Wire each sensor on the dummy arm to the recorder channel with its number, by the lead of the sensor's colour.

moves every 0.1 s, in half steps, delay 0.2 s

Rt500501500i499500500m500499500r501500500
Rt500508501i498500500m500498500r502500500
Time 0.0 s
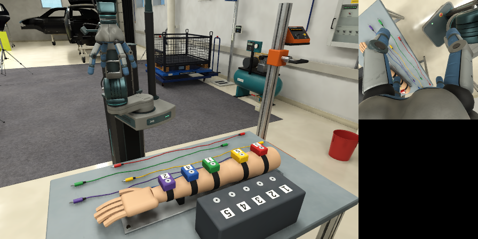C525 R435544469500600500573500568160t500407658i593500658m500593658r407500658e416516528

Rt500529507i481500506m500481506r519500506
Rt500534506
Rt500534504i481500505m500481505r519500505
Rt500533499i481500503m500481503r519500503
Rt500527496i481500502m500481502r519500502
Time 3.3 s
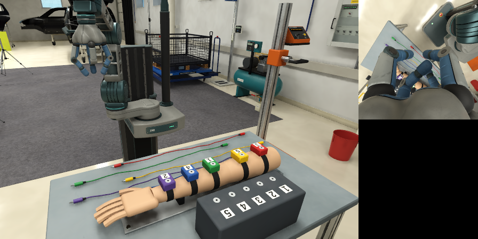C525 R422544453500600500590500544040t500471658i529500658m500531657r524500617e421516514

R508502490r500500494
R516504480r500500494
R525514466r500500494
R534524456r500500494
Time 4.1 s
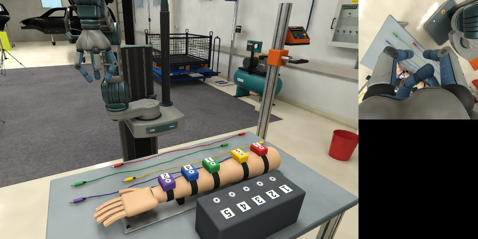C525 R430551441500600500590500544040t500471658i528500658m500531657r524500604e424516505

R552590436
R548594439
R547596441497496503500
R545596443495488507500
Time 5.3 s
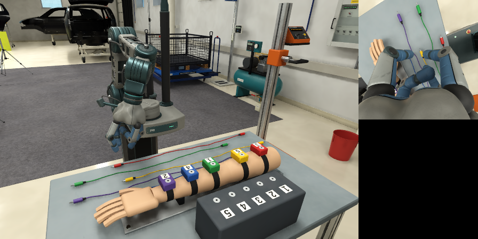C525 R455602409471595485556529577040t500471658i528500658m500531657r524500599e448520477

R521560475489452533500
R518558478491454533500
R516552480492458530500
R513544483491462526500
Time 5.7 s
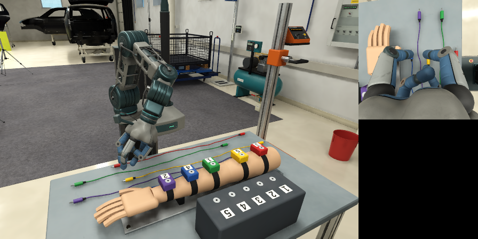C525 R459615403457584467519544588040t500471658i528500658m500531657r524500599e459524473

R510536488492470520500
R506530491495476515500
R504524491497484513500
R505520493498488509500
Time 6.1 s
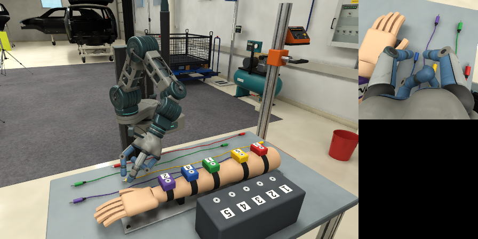C525 R461623399453574452490550586040t500471658i528500658m500531657r524500599e467528470

R503514495
R502508498498496502500
hold
hold
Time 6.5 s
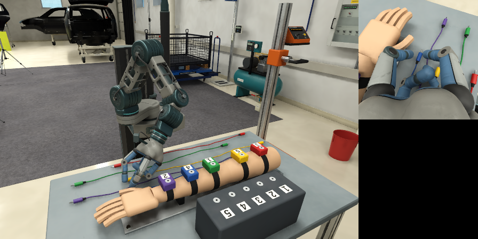C525 R462627397453571447480550584040t500471658i528500658m500531657r524500599e470530469

hold
hold
Rm500493501
Rm500483493
hold
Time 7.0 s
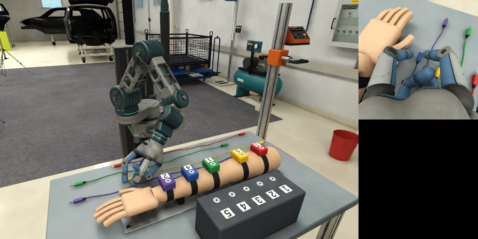C525 R462627398453570447480550584039t500471658i528500658m500530658r524500599e470530469

Rm500484493
Rm500485491
Rm500485491
Rm500486490
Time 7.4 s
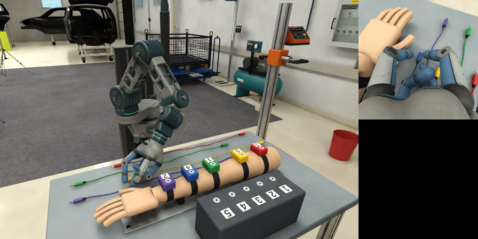C525 R462627398453571447480550584020t500471658i528500658m500511650r524500599e470530469

Rm500486489
Rm500487489
Rm500488489
Rm500489490
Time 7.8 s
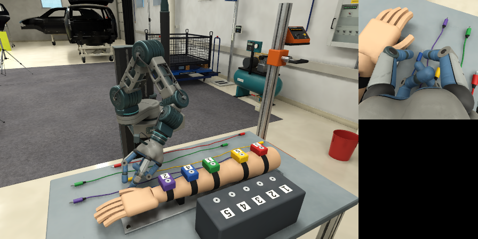C525 R462627398453571447480550584004t500471658i528500658m500494638r524500599e470530469

Rm500492492
Rm500495495
R498502500
R496506499500498500500
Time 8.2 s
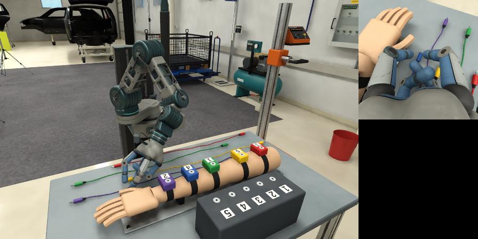C525 R462627398453571447480550584000t500471658i528500658m500484629r524500598e470530469

R495510497500496500500
R495512497500494500500
R496512499
R496510499500496500500
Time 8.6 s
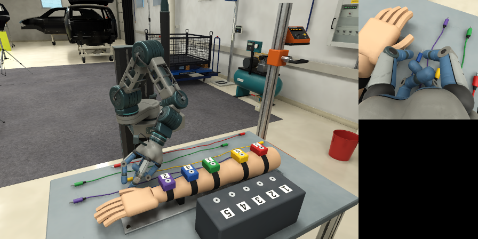C525 R461629397454570446478550584000t500471658i528500658m500484629r524500598e470530468

R498510498500496500500
R498512498500496498500
R498512500500496498500
R498512500
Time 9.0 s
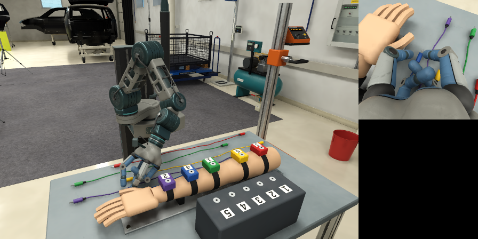C525 R461631397456570445476550583000t500471658i528500658m500484629r524500598e470531468

R500512500500498500500
R500512500
R498510500
R500508500
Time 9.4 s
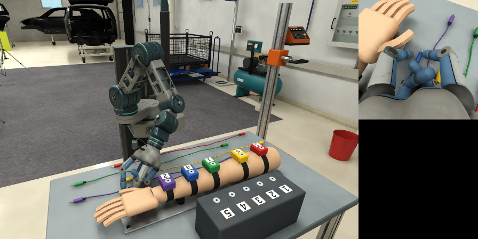C525 R461634397457571444474550583000t500471658i528500658m500484629r524500598e470532467

R500508500
R500508500
R500506500
R500506500
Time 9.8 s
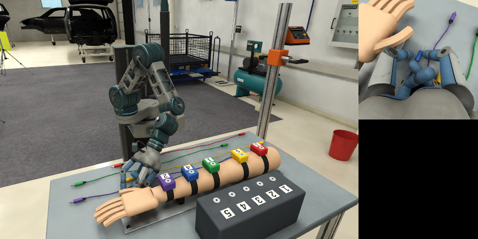C525 R460636397457571444474550583000t500471658i528500658m500484629r524500598e471533466

R500506500
R500508500m500498498
R500500500m500497497
Rm500497496
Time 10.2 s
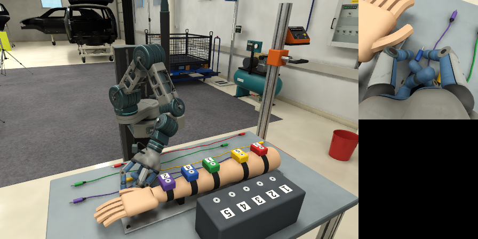C525 R460637397457571444474550583000t500471658i528500658m500483628r524500598e471533466

hold
Rm500499498
Rm500499498
hold
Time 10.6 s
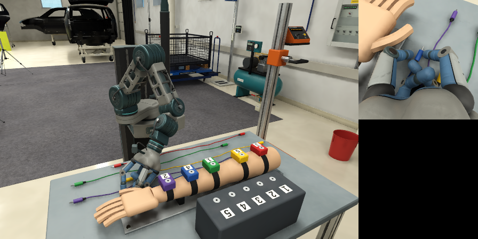C525 R460636397457571444474550583000t500471658i528500658m500483628r524500597e471533466

R500498498m500499497
Rm500498497
hold
R500498500m500499499
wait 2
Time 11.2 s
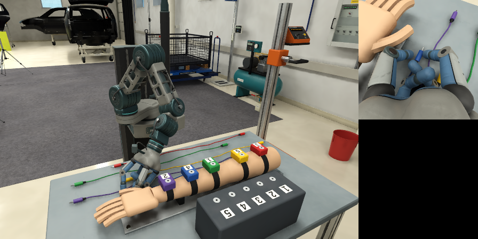C525 R460636397457571444474550583000t500471658i528500658m500483628r524500597e471533466

Rm500499499
Rt500511500i493500501
Rt500513500
Ri493500501
Rt500507499i491500499
Rt500510497i491500499
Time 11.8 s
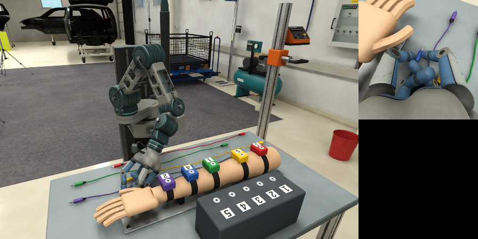C525 R460636396457571444474550582000t500480658i524500659m500484628r524500597e471533466

Rt500513496i491500499
Rt500515494i489500497
Rt500516493i486500495
Rt500516491i483500492
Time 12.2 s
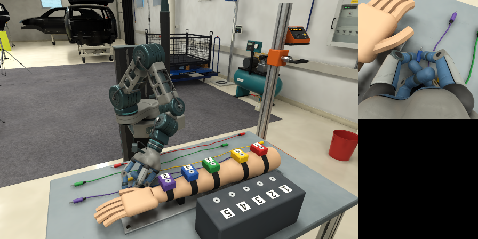C525 R460635396457570443474551582000t500483659i522500660m500484629r524500597e471533466

Rt500516490
Rt500515489i483500492
hold
hold
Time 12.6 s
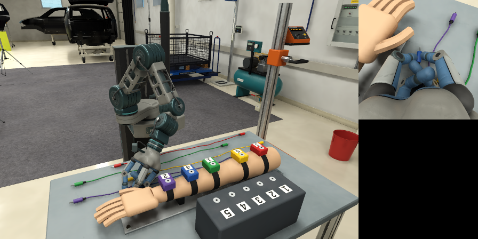C525 R460635396457570443474551582000t500485657i521500660m500485629r524500598e471533466

hold
R500502500
R500500500
hold
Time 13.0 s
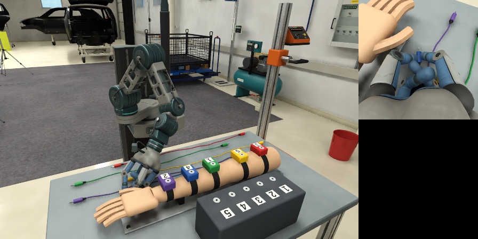C525 R460636396457570443474551582000t500485656i520500660m500484628r524500597e471533466

R500500498
hold
R500498500
R500494502
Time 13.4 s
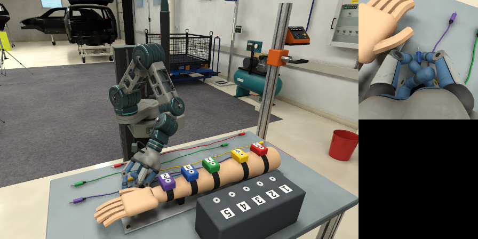C525 R460635396457571444474550583000t500485655i520500660m500485628r524500597e471533466

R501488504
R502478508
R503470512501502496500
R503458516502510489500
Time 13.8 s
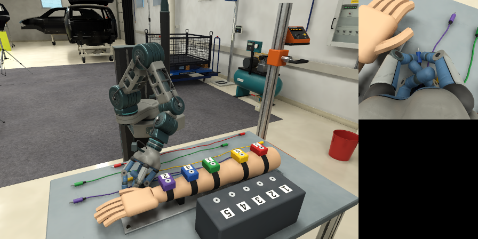C525 R460634397457571444474550583000t500485655i520500660m500485628r524500597e470531467

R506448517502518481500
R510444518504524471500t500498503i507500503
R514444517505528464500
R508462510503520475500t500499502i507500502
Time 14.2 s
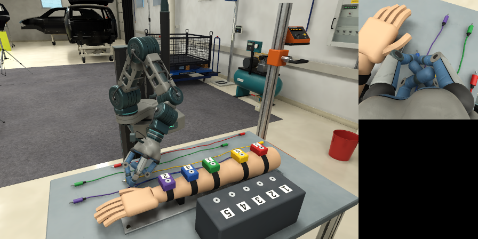C525 R462624400460575448487551585000t500486655i508500655m500485628r524500597e461524474

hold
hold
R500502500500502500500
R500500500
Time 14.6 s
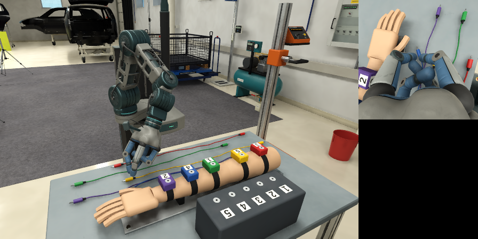C525 R463618402466582453504551586000t500483658i516500657m500484629r524500598e456522477

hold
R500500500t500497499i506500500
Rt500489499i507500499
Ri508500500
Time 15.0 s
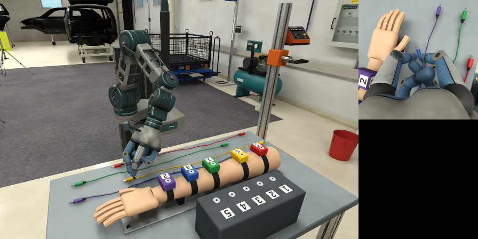C525 R463618402466582454504551586000t500482658i516500657m500484629r524500598e456522477

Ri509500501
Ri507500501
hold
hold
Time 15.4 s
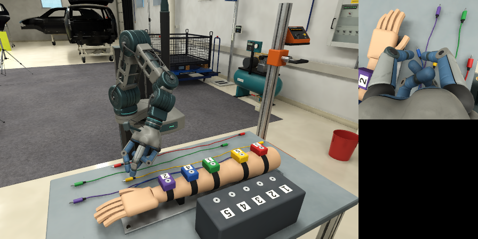C525 R463618402466582454504551586000t500472657i525500657m500484629r524500598e456522477

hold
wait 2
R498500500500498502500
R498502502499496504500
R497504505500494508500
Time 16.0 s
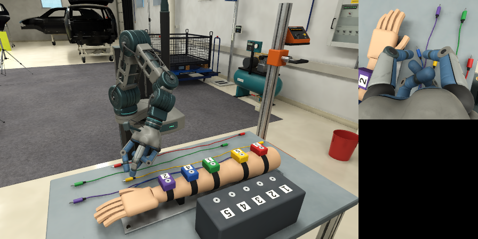C525 R463618402465581453504551586000t500472657i528500658m500484629r524500598e457522477

R495508505499494513500
R493516506499492516500
R493524506500488518500
R494526501498488519500
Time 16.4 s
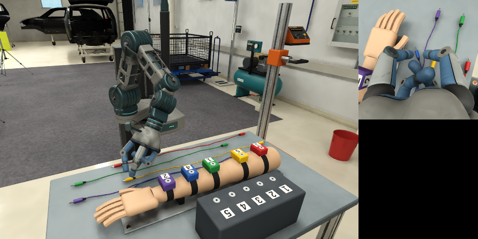C525 R462620403461578451495551586000t500472657i528500658m500484629r524500598e460523476

R497526497497490517500
R502522489499492515500
R505518487501492512500
R506512489
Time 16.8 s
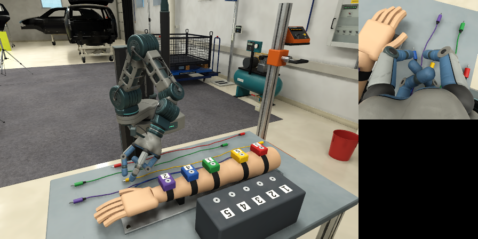C525 R461625403456573448483550585000t500472657i528500658m500484629r524500598e467526473

R504508491498498502500
R503502493
R503502495
hold
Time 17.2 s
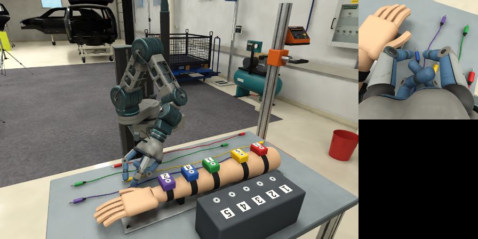C525 R462627400454571446479550584000t500472657i528500658m500484629r524500598e470528470

R500500500
hold
hold
hold
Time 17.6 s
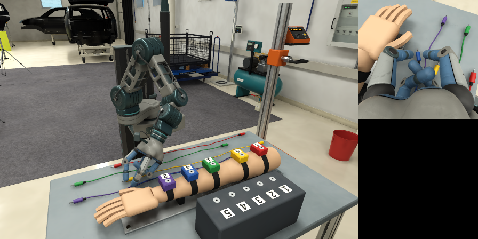C525 R462627400455571446479550584000t500472657i528500658m500484629r524500598e470528470

R495510497
R492520493500500502500
R492530491
R494532493
R497528497
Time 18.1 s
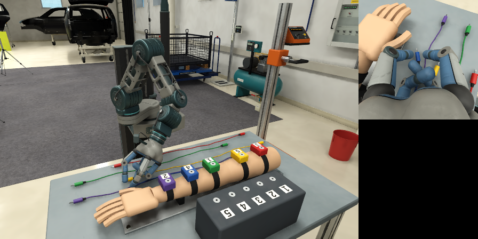C525 R461630399454571446479550584000t500472657i528500658m500484629r524500598e471530468

R498520500
R500514502
R500510500500498500500
hold
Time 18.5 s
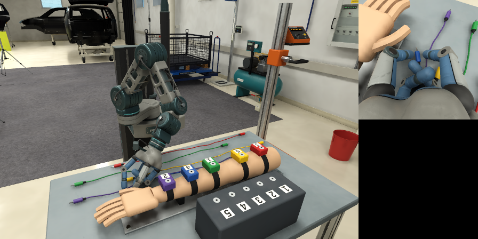C525 R461635399454571446479550584000t500472657i528500658m500484629r524500598e474533466

hold
hold
Rt500511500i492500501
Rt500513500i493500501
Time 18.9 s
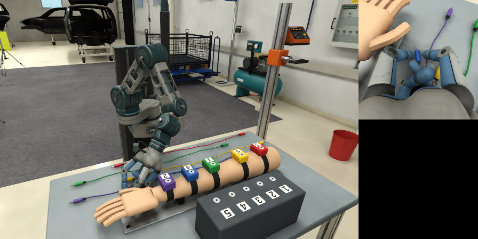C525 R461636399454571446478550584000t500472657i528500658m500484629r524500597e474533465

R500500500t500511500i493500501
Rt500510499i491500499
Rt500513497
Rt500516495i492500498
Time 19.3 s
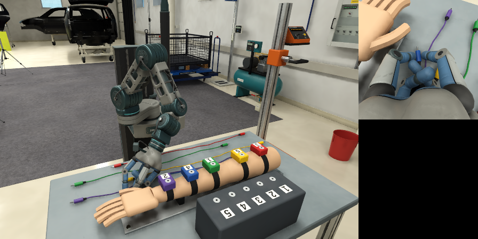C525 R461636399454570446478550584000t500480659i523500659m500484629r524500597e474533466

Rt500517493i489500496
Rt500518490i485500494
Rt500517489i484500493
Rt500515490i483500492
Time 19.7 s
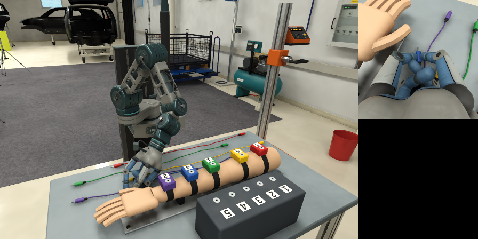C525 R461635398454570445478551583000t500483660i520500659m500485630r524500598e474533466

Rt500513490
Rt500514490
hold
R500506502t500514492
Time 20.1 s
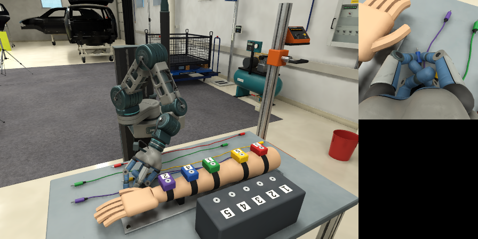C525 R461635398454570445478550583000t500484657i519500659m500484628r524500598e474533466

R500502500t500514494
R500500500t500514495
R500500500
hold
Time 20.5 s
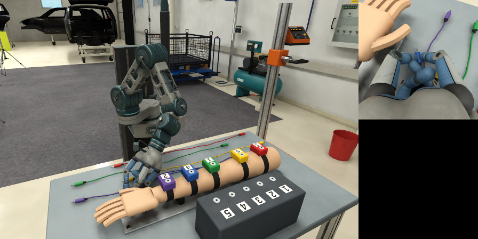C525 R461635398454570446478550584000t500484656i519500659m500484628r524500597e473533466

hold
R500500500
R500494502
R501486504
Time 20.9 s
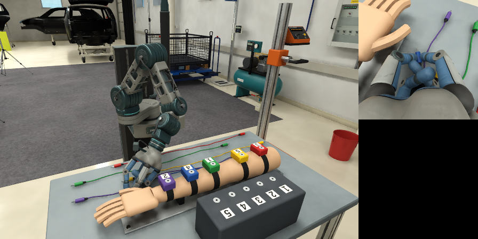C525 R461635398454571446478550584000t500484658i519500659m500485629r524500597e473532466

R501476506500502498500
R502466510501506494500
R505456513501512485500
R508448517501518477500
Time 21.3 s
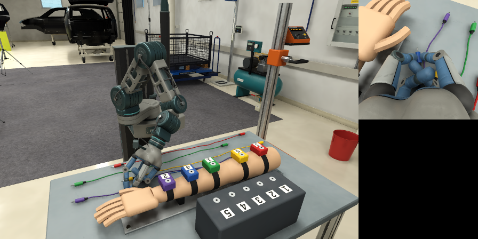C525 R461632399454571446479550584000t500484658i519500659m500485629r524500598e470529468

R512444516503526469500
R516442515504530462500
R521438514505536458500
R525438513505538456500
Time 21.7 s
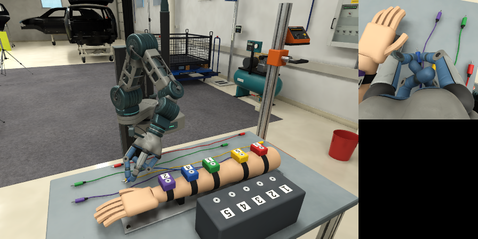C525 R463621403461580454501551586000t500484658i519500659m500485629r524500598e459522476

R533440511506538454500
R535444511506538454500
R537448509506538454500
R540452506504538454500
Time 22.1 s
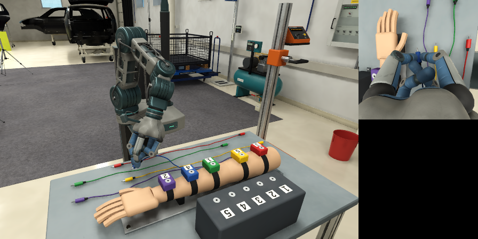C525 R470609406478591465539541582000t500484658i519500659m500485629r524500598e449518482

R544456503504538452500
R545460501506538452500
R547466498506538452500
R548470494506538452500e474502502
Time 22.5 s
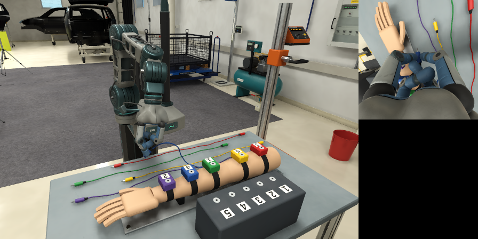C525 R479599408500596470570521568000t500484658i519500659m500485629r524500598e442517486

R549476490506538452500
R548480486506538452500
R549486481504538452500
R548490477504538452500
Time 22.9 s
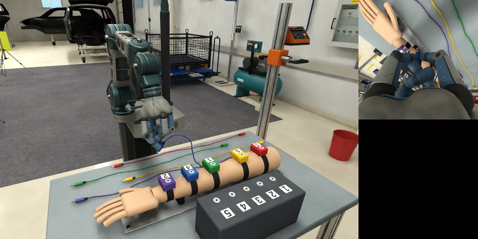C525 R489593406524592470588492546000t500484658i519500659m500485629r524500598e438517486

R546496474506540452500
R545502470506538452500
R540506467503534456500
R533510464503528465500
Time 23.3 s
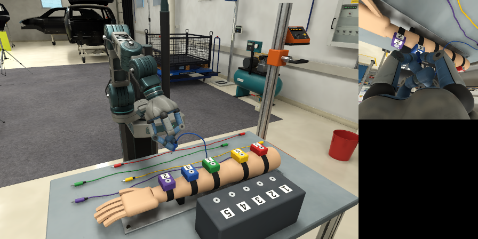C525 R500591401544582464590461520000t500484658i519500659m500485629r524500598e438517484

R530514461502522473500
R529518461502514481500
R522514469500508490500
R514510479
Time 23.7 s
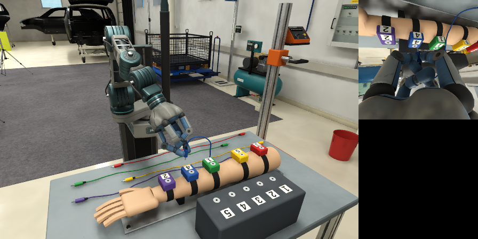C525 R508593393555571456580440503000t500484658i519500659m500485629r524500598e440519479

R507504486
R503502493
R502502498
hold
